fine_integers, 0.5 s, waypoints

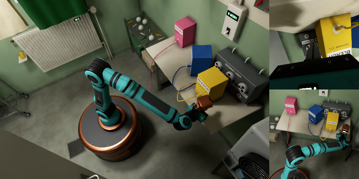R 781 -301 888, 86 43 -27, -45 90 0, 2. Base. Camera 434 -787 1888, -6 59 -80, 97 -15 -19
78073,-30126,88764,-4242,18020,3231,164,0,0,0

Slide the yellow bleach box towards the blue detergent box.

74395,-24494,90764,-3426,20508,2008,2970,-2,16,10
